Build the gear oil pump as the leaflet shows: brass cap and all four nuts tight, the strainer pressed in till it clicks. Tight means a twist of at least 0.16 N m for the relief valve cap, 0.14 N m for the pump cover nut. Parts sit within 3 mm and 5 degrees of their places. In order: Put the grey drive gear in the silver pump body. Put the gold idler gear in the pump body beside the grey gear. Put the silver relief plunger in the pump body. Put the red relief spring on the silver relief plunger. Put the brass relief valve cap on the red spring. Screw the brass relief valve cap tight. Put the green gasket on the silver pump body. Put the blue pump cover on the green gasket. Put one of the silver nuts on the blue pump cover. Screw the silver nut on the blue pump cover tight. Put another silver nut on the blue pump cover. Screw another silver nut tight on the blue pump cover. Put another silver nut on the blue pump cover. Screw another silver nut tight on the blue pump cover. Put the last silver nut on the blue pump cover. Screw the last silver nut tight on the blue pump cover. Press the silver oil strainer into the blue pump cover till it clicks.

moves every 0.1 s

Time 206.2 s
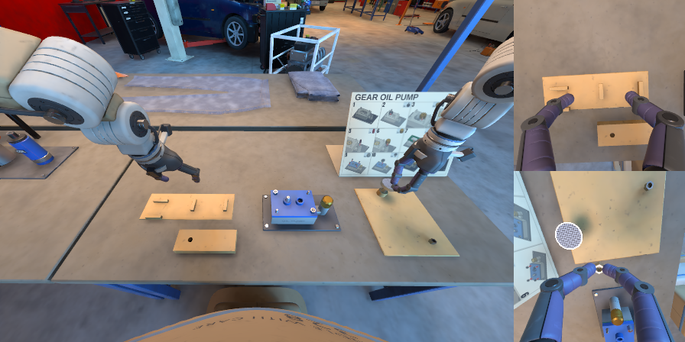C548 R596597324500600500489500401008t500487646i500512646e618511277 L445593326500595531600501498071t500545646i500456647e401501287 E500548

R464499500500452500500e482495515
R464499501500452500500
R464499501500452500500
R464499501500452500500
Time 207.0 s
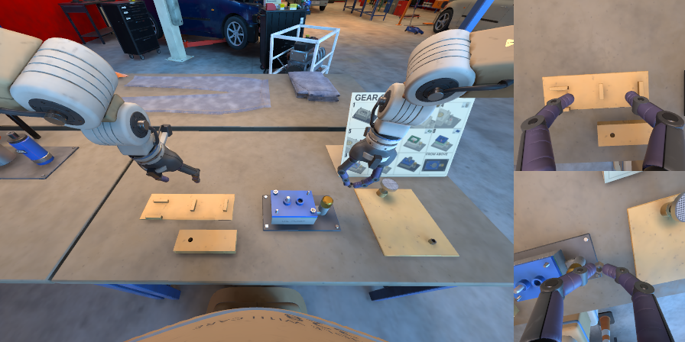C548 R565597325501600500598499479008t500487646i500512646e600506288 L445594326500595531600501498071t500545646i500456647e401501287 E500548

R465499501500452500500
R465498501500452500500
R465499501500453501500
R466500501500454501500
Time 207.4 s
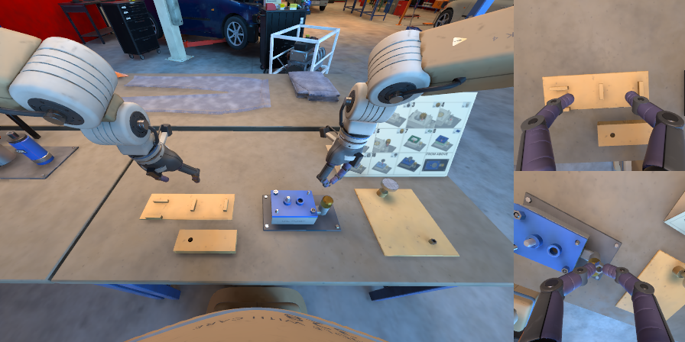C548 R550597326501600500587499550008t500487646i500512646e586502291 L445593326500595531600500498071t500545646i500456647e401501287 E500548

R472504500500461500500
R479511500500469500500
R487515500500481501500
R494514500500491501500
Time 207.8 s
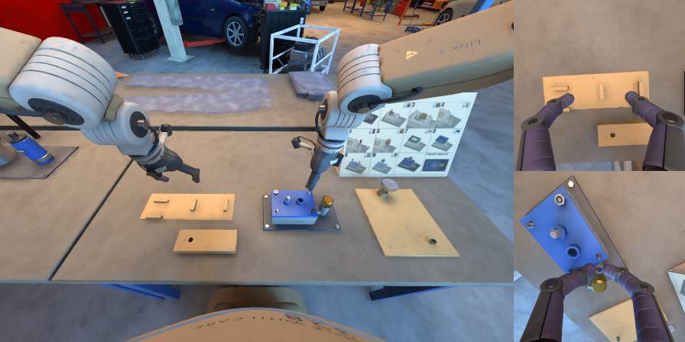C548 R540602327501600500555500583008t500487646i500512646e577504294 L445593326500595531600500498071t500545646i500456647e401501287 E500548

R499509499
R501503499
hold
hold
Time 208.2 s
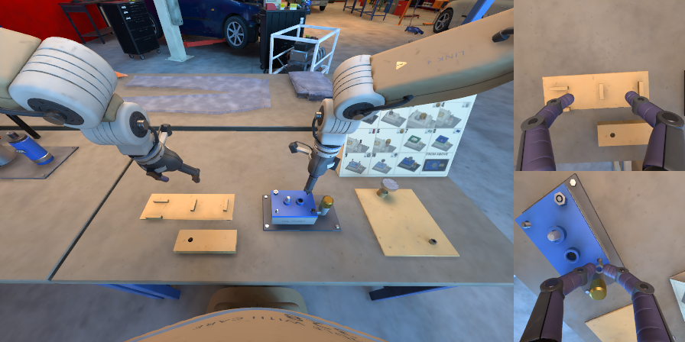C548 R540604327500600500553500585008t500487646i500512646e577505295 L445593326500595531600500498071t500545646i500456647e401501287 E500548

hold
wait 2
R502500498
hold
R501499499
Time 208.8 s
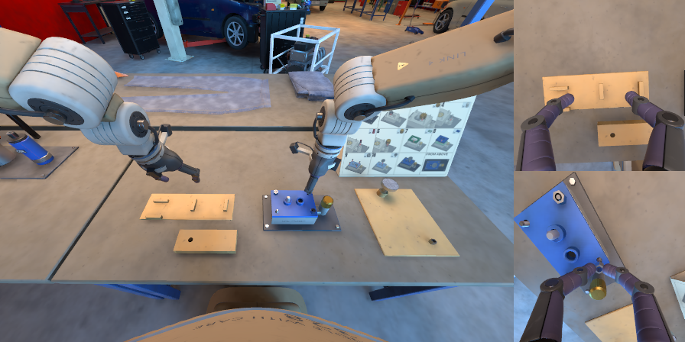C548 R540605327500600500553500585008t500487646i500512646e577506295 L445593326500595531600500498071t500545646i500456647e401501287 E500548

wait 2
R501500499
R501501499
R500502499
R500502499
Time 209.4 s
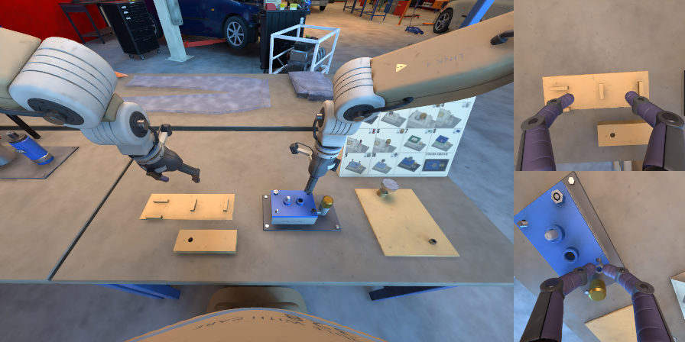C548 R540605327500600500553500585008t500487646i500512646e577506295 L445593326500595531600500498071t500545646i500456647e401501287 E500548

R500503499
R501504499
R501503499
R500503499t500512495i500485494
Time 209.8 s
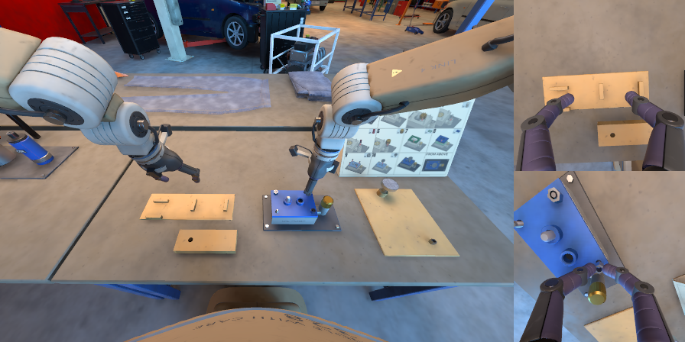C548 R540607327500600500553500585008t500487646i500512646e577507296 L445593326500595531600500498071t500545646i500456647e401501287 E500548

R500503499
R500502499
R501501499
R501500499
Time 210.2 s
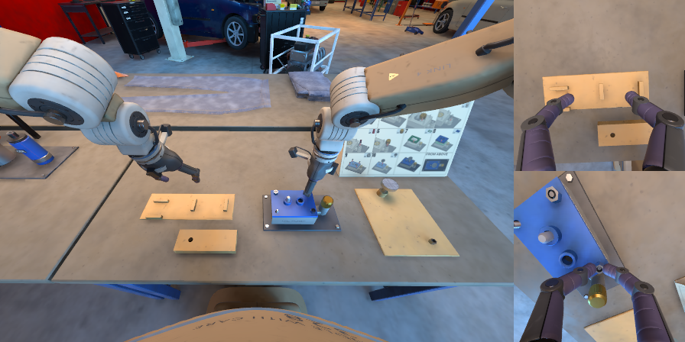C548 R540609327500600500553500585008t500488646i500512647e577508297 L445593326500595531600500498071t500545646i500456647e401501287 E500548

hold
hold
R501500499501524500500
R500500499501548500500
R501500499500557500500
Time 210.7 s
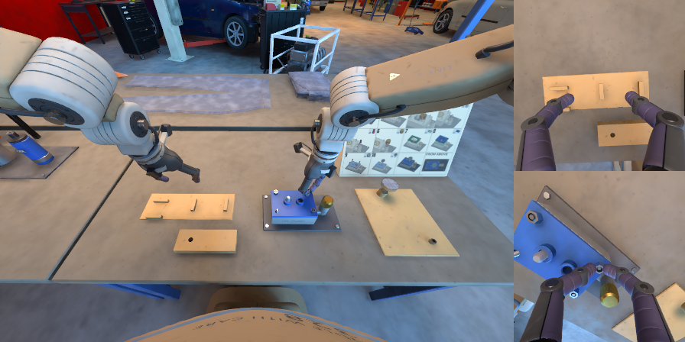C548 R540609327500600501585499552008t500488646i500512647e578510297 L445593326500595531600500498071t500545646i500456647e401501287 E500548

R501500499500559501500
R500500499500558500500e503509503
R500500499500557500500
R500500499500558500500
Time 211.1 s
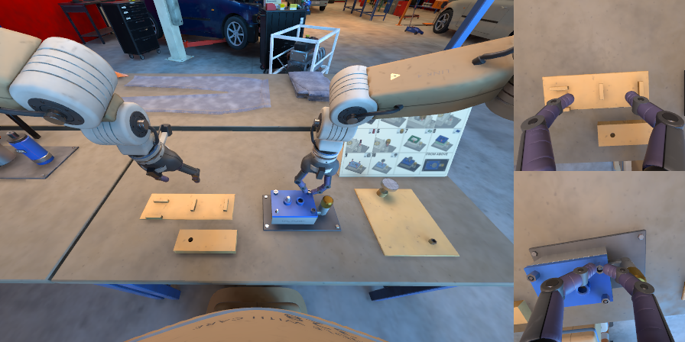C548 R540609327500600500595500468008t500488646i500512647e580514298 L445593326500595531600500498071t500545646i500456647e401501287 E500548

R500500499500559500500
R500500499500558500500
R500500499500558500500
R500500499500557500500e499503501
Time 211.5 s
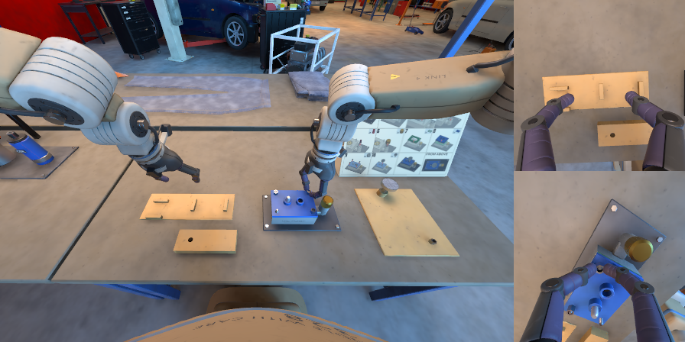C548 R540609327500600500537500407008t500488646i500512647e582519300 L445593326500595531600500498071t500545646i500456647e401501287 E500548

R500500498500558500500
R500500498500558500500e498499500
R500500499500558500500
R500500499500559500500e499499500
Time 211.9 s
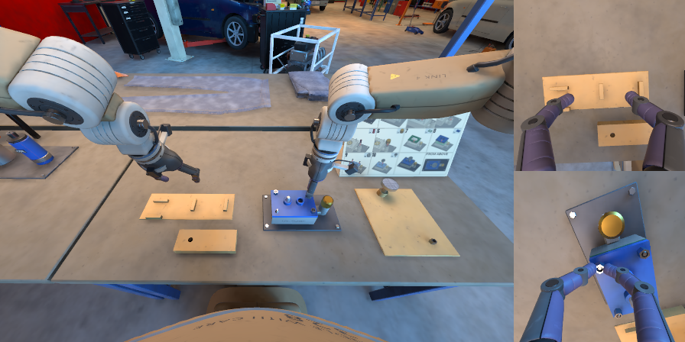C548 R540609327500600500462500407008t500488646i500512647e582519300 L445593326500595531600500498071t500545646i500456647e401501287 E500548

R500500499500559500500
R500500499500558500500e497501501
R500500499501557500500
R500500499501559500500e499500500
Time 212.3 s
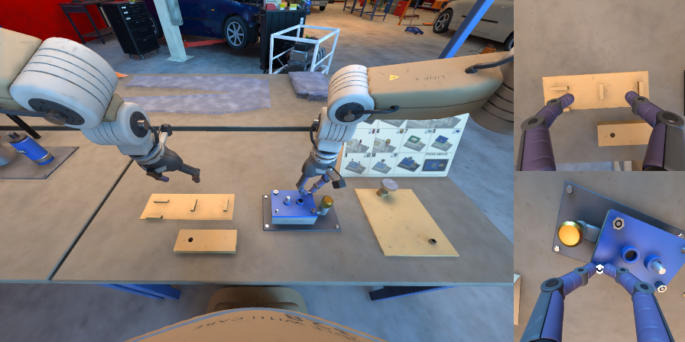C548 R540609327501600501402501481008t500488646i500512647e582519300 L445593326500595531600500498071t500545646i500456647e401501287 E500548

R500500499500558501500
R500500499500557501500e499499500
R500500499500558501500
R500500499500559500500e497501501
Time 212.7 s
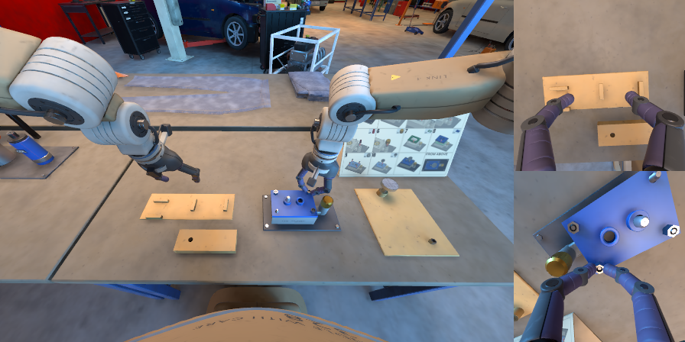C548 R540609327500600500416500554008t500488646i500512647e582519300 L445593326500595531600500498071t500545646i500456647e401501287 E500548

R500500499500554500500
R500500499500533500500
hold
R500500499501502500500
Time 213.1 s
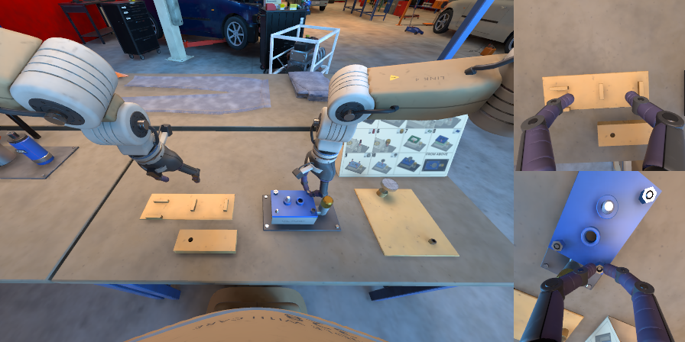C548 R540609327500600500453500588008t500488646i500512647e582520300 L445593326500595531600500498071t500545646i500456647e401501287 E500548

hold
hold
Rt500508496i500488495
R500500500500499500500t500503499i500496499
R500500500500498500500t500499500i500501500
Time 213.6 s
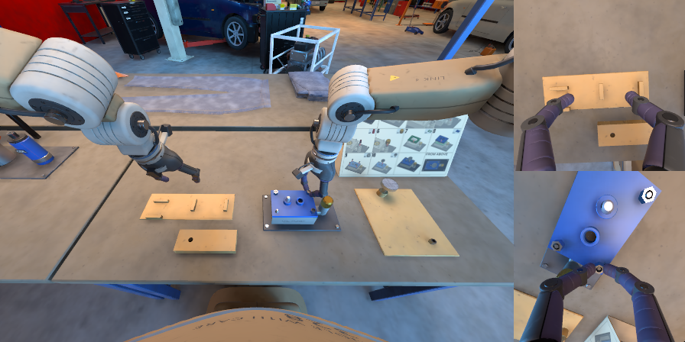C548 R540609327501600501453500588009t500487646i500512647e582520300 L445593326500595531600500498071t500545646i500456647e401501287 E500548

R501499499500494500500t500497500i500504500e499496499
R501499499500475500500t500496500i500506500
R500499499500454500500t500495500i500506500
R500499498500444500500t500497500i500503500
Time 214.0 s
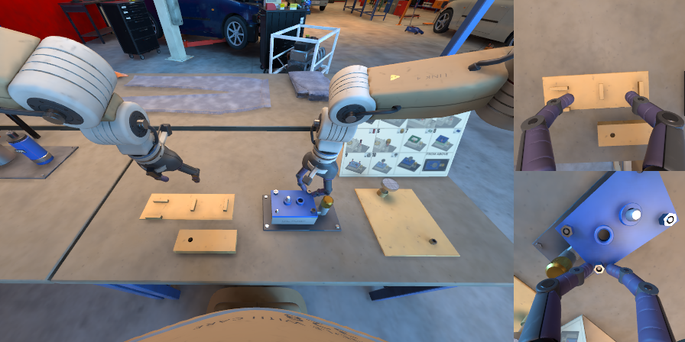C548 R540609327500600501424500565018t500483646i500517647e581518299 L445593326500595531600500498071t500545646i500456647e401501287 E500548

R500499498500442500500e493490498
R500498499500442500500
R500498499500442500500
R501499499500441500500e492489497
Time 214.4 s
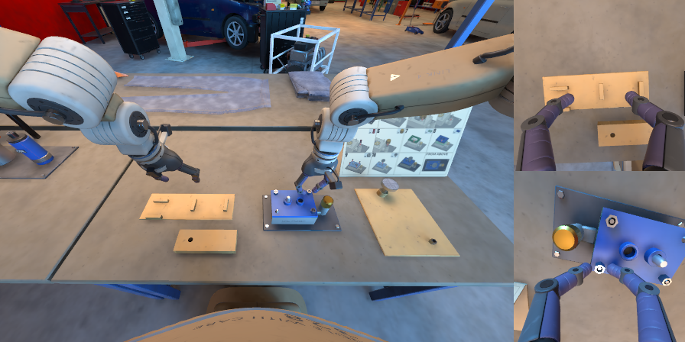C548 R540609327500600500404500472020t500481646i500518647e580513298 L445593326500595531600500498071t500545646i500456647e401501287 E500548

R500499499500442500500
R500498499500442499500e496498500
R500498498500442500500e499502501
R501499499500443500500e499500500
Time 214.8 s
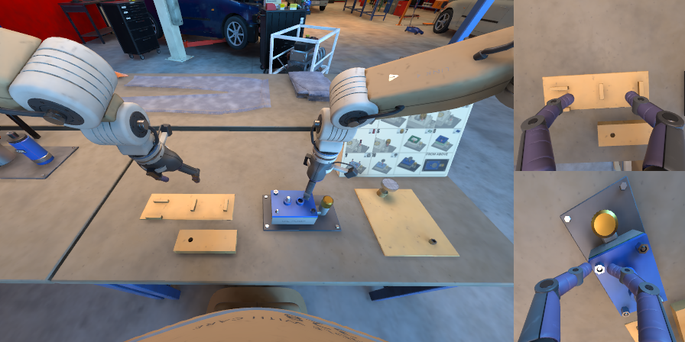C548 R540609327500600500461500408020t500481646i500518647e578511297 L445593326500595531600500498071t500545646i500456647e401501287 E500548

R501499499500442500500e499503501
R500498499500442500500
R500499499500443500500e499502501
R500499498501442500500
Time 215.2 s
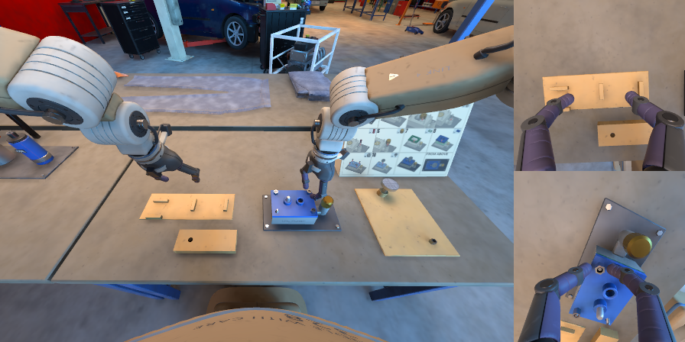C548 R540609327500600500536500407020t500481646i500518647e578510297 L445593326500595531600500498071t500545646i500456647e401501287 E500548

R501499498501443500500e499502501
R501498499500443499500
R500499499500442500500e498502501
R500499499500443500500e501505502
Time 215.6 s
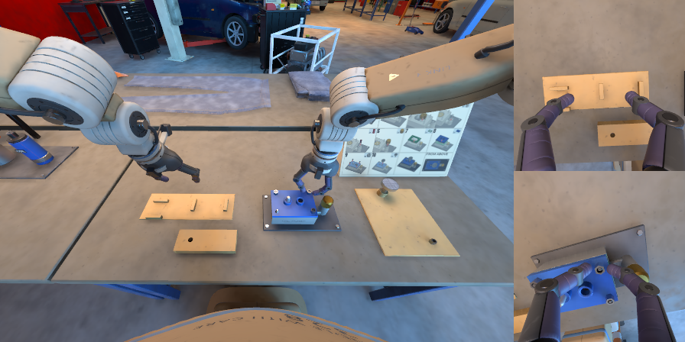C548 R540609327500600500598500479020t500481646i500518647e578510297 L445593326500595531600500498071t500545646i500456647e401501287 E500548

R501499499500442500500
R500498499500442500500e498501501
R500498499500442500500
R501499499500443500500
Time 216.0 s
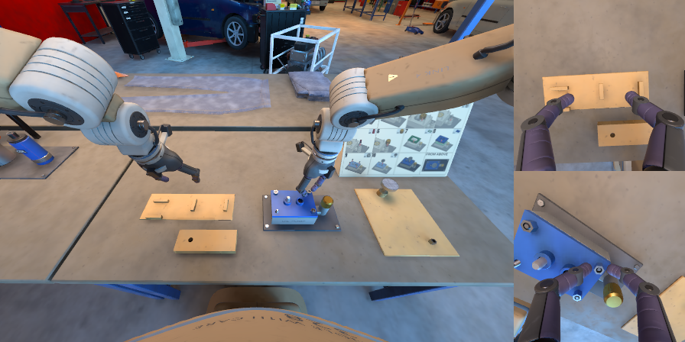C548 R540609327500600500585500552020t500481646i500518647e577510297 L445593326500595531600500498071t500545646i500456647e401501287 E500548

R501499499500446500500
R500499498500467500500
R500499499500489500500
hold
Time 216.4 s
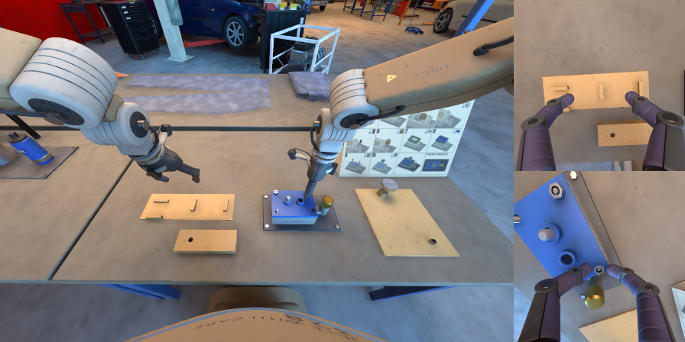C548 R540609327500600500548500588020t500481646i500518647e576508296 L445593326500595531600500498071t500545646i500456647e401501287 E500548

hold
Rt500505500i500494500
R501498498500501500500
R501498498500502500500t500505500
R500499499t500505500i500494500
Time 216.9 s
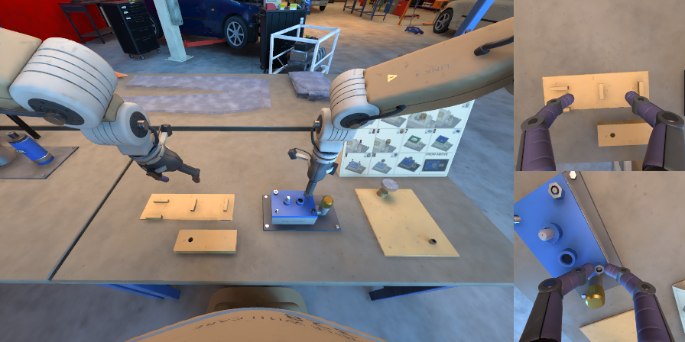C548 R540609327500600500549500587012t500485646i500514647e576508296 L445593326500595531600500498071t500545646i500456647e401501287 E500548

R500499499501502500500t500501500i500497500
R501499499501506500500t500504498i500493497
R501499499500525500500t500508496i500487494
R500499499500546500500t500512495i500483492
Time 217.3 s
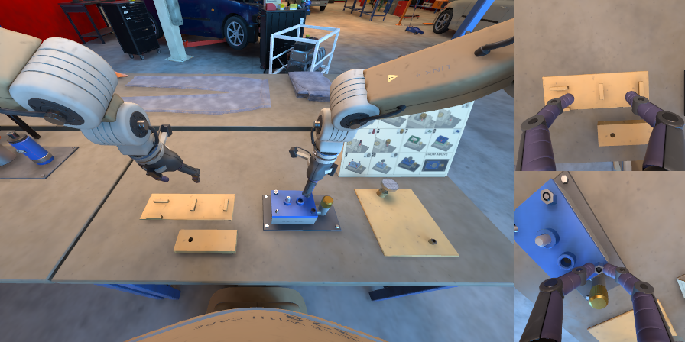C548 R540609327500600500564499577009t500486646i500512647e576509297 L445593326500595531600500498071t500545646i500456647e401501287 E500548

R500499499500556501500i500485493
R500499499500559501500i500484493
R500498499500557500500
R500499499500557500500
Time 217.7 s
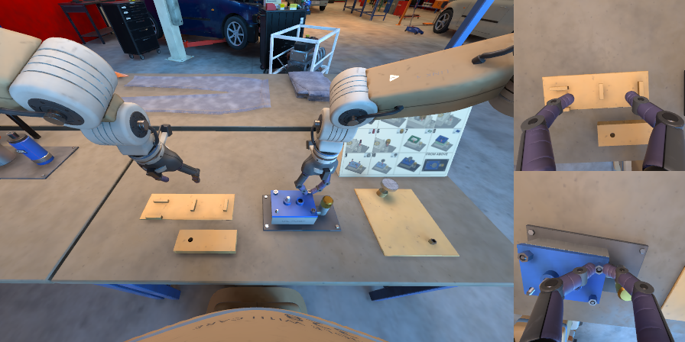C548 R540609327500600500599500512008t500487646i500512647e580514298 L445593326500595531600500498071t500545646i500456647e401501287 E500548

R500499499500557500500
R500498499500557500500
R500499499500557500500e500507502
R500499499500559500500
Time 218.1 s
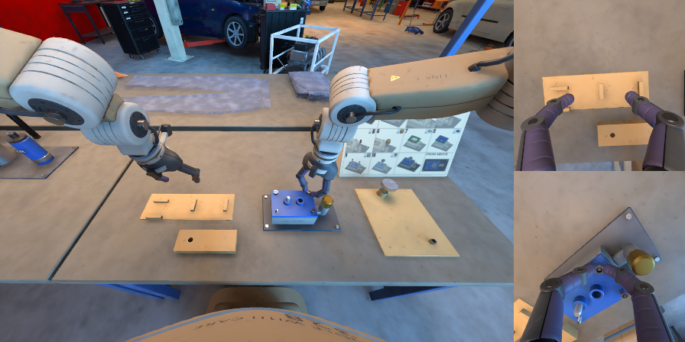C548 R540609327500600500566500424008t500487646i500512647e582518299 L445593326500595531600500498071t500545646i500456647e401501287 E500548

R500498499500558499500e498506502
R501499499500557500500e498503501
R501499499501557500500e498499500
R501499499500557500500
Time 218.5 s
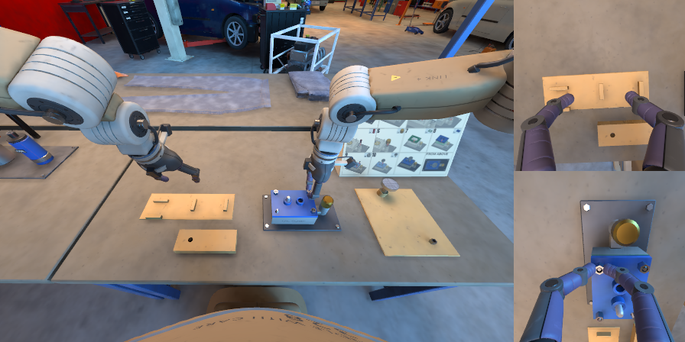C548 R540609327500600500484500401008t500488646i500512647e582518299 L445593326500595531600500498071t500545646i500456647e401501287 E500548

R501499499500558500500e498502501
R501499499500558500500e499499500
R501499499500558500500e497498500
R501499499500558500500
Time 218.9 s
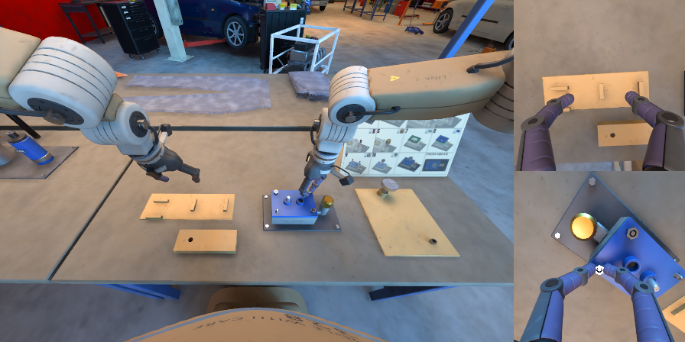C548 R540609327500600500414500450008t500488646i500512647e582519299 L445593326500595531600500498071t500545646i500456647e401501287 E500548

R501499499500558500500e497502501
R501499499500557500500
R501499499501558500500e498499500
R501499499501557500500
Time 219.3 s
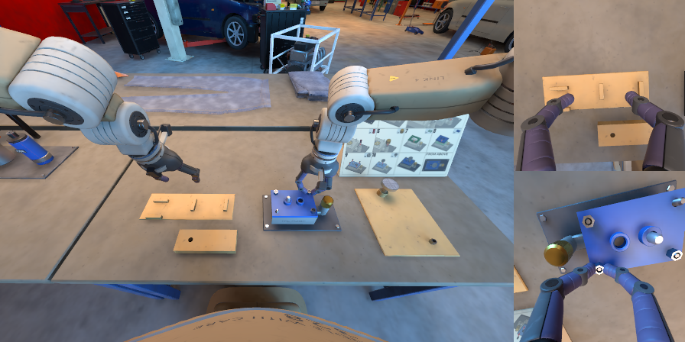C548 R540609327500600500406500535008t500488646i500512647e582519300 L445593326500595531600500498071t500545646i500456647e401501287 E500548

R500498499500557501500e499499500
R501499499500554501500
R501499499500533500500
R501499499500511500500
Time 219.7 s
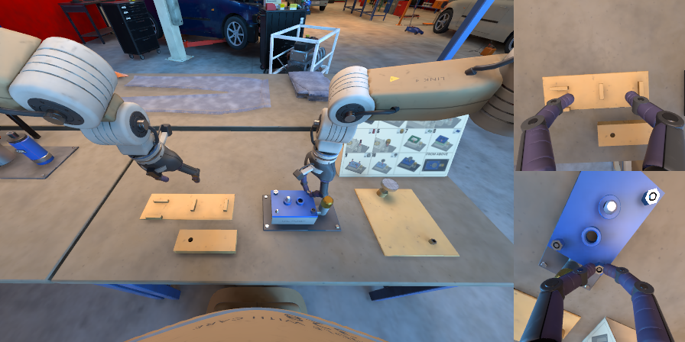C548 R540610327500600500452500588008t500487646i500512647e582520300 L445593326500595531600500498071t500545646i500456647e401501287 E500548

hold
hold
R500499499500499500500t500508497i500487495
R500499499500498500500t500503499i500496498
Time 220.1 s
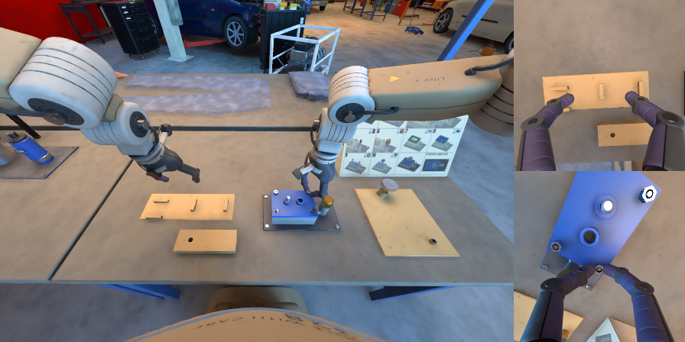C548 R540610327500600500453500589008t500487646i500512647e582520300 L445593326500595531600500498071t500545646i500456647e401501287 E500548

Rt500499500i500501500
R501499499500495500500t500497500i500503500e498495499
R501499499500474500500t500495500i500505500
R500498499500453500500t500495500i500506500
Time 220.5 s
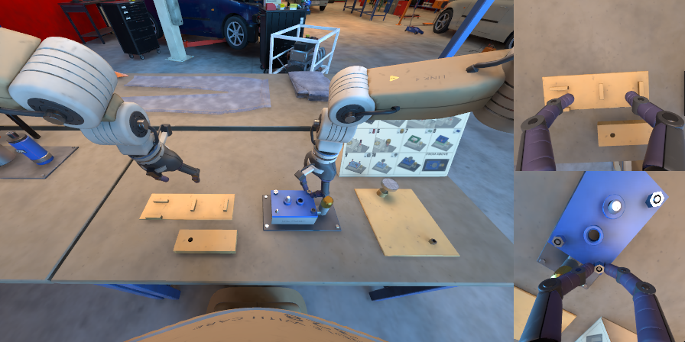C548 R540609327500600500438500578014t500484646i500514647e581518299 L445593326500595531600500498071t500545646i500456647e401501287 E500548

R500498499500445500500
R500499498500443500500t500499500i500502500
R500499498500442500500e493490498
R500499499500441500500
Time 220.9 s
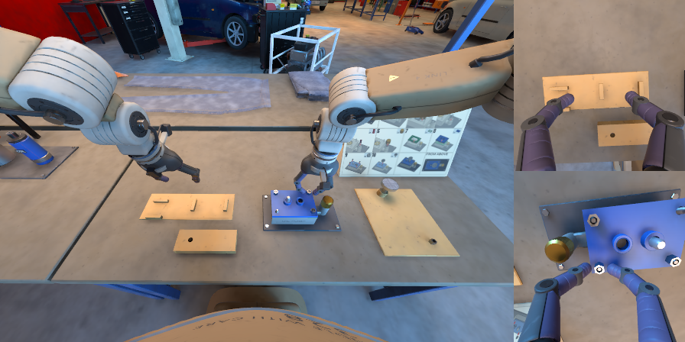C548 R540610327500600500400500504021t500481646i500518647e580514298 L445593326500595531600500498071t500545646i500456647e401501287 E500548

R500498499500442500500
R501499498500442500500
R501499499500441500500
R500499499500443500500e499501500
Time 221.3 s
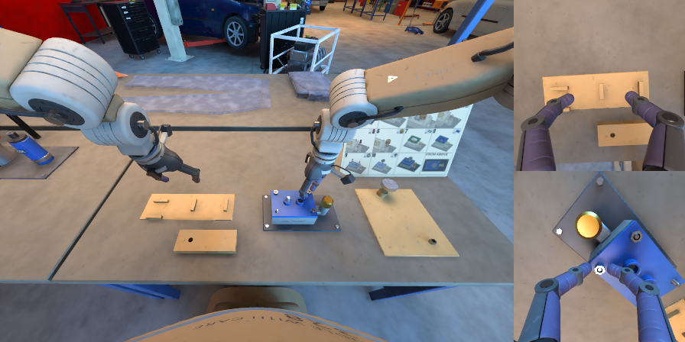C548 R540610327500600500426500433021t500481646i500518647e578511297 L445594326500595531600500498071t500545646i500456647e401501287 E500548

R500498499500442500500
R501498499500441500500e499502501
R500498499501442500500
R500499499500442500500e499502501
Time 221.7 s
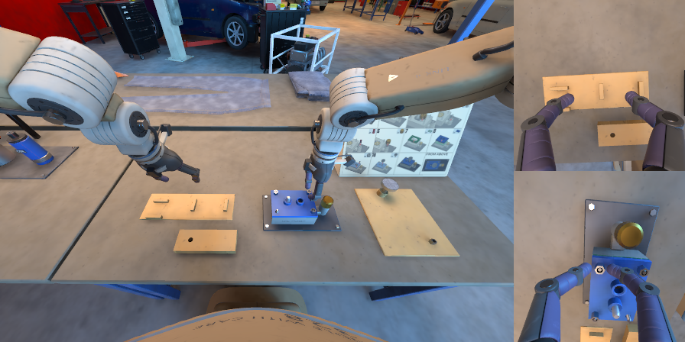C548 R540609327500600500504500400021t500481646i500518647e578510297 L445593326500595531600500498071t500545646i500456647e401501287 E500548

R500499499500441500500e499503501
R500499498500443500500e499502501
R501499498500443500500e499502501
R501499499500442500500
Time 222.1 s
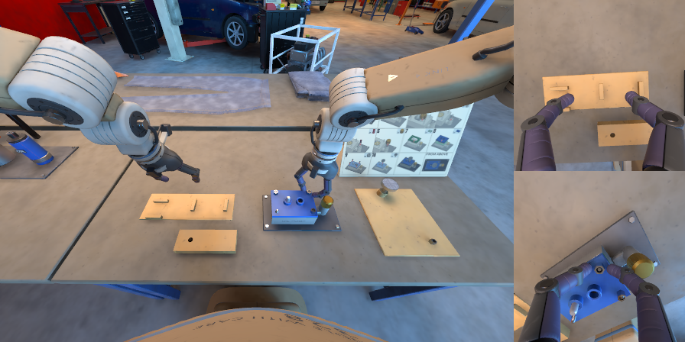C548 R540609327500600500586500449021t500481646i500518647e578511297 L445593326500595531600500498071t500545646i500456647e401501287 E500548

R500499499500442500500e499502501
R500499499500443500500
R501499499500441500500e500502501
R501498499501442500500
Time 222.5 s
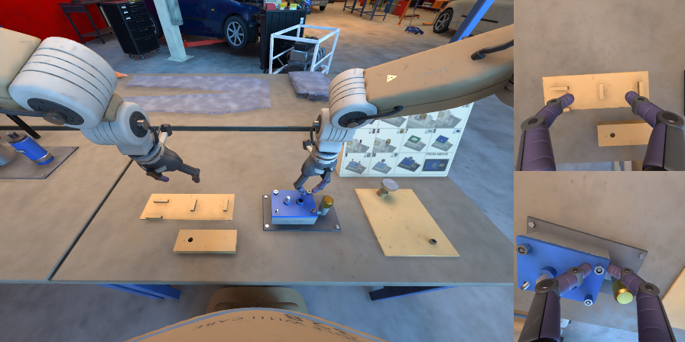C548 R540609327500600500597500524021t500481646i500518647e577510297 L445593326500595531600500498071t500545646i500456647e401501287 E500548

R501499499500443500500
R500499499500447500500
R500498499500467500500
hold
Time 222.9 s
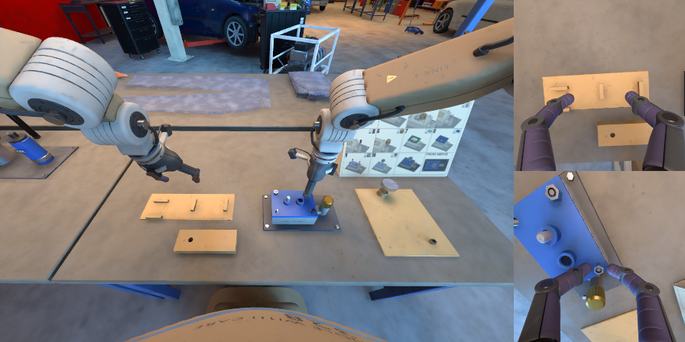C548 R540610327500600500551500586021t500481646i500518647e576508296 L445593326500595531600500498071t500545646i500456647e401501287 E500548

hold
R501499499500500500500
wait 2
R500499499500501500500t500506500i500495500
R500499499500502500500
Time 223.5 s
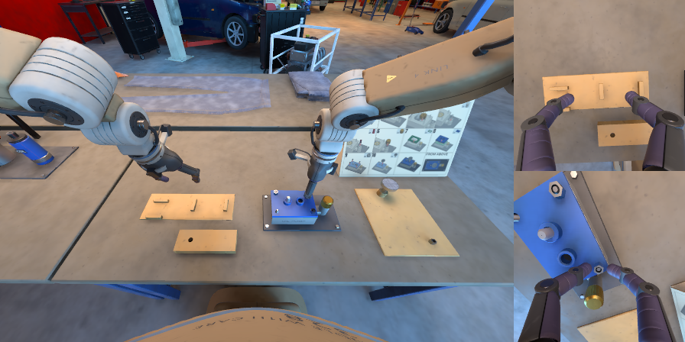C548 R540609327500600500547500588019t500482646i500518647e575508296 L445593326500595531600500498071t500545646i500456647e401501287 E500548

Rt500506500i500495500
R501499499500501500500t500501500i500495500
R501499499500502500500i500495500
R501499499501506500500i500494500
